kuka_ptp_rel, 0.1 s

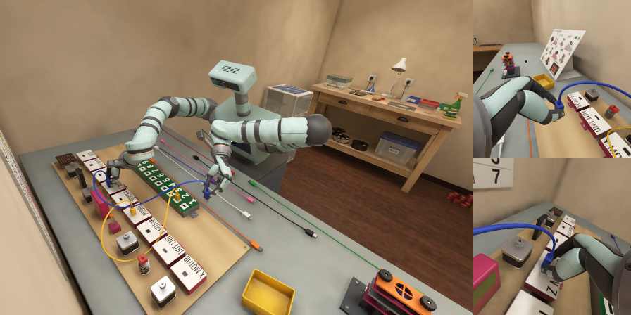R joints 130 20 -114 47 -125 113 -70, 723 -84 47, 38 -2 -93, -3 -100 1, 3, tips 14 29 103, 14 51 105, 6 38 53. L joints 148 75 -112 125 -155 124 -46, 578 268 155, 71 0 -71, 0 -100 0, 5, tips 14 -26 104, 15 -49 106, 6 -38 53. Torso joints 86. Base. Camera 911 609 565, -68 -53 -51, -66 74 12

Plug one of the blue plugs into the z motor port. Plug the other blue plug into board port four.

R: PTP_REL {A1 0.40, A2 0.14, A3 -0.08, A4 0.06, A5 0.12, A6 0.25, A7 -0.35}
R: GRIP(0.0)
L: GRIP(0.0)
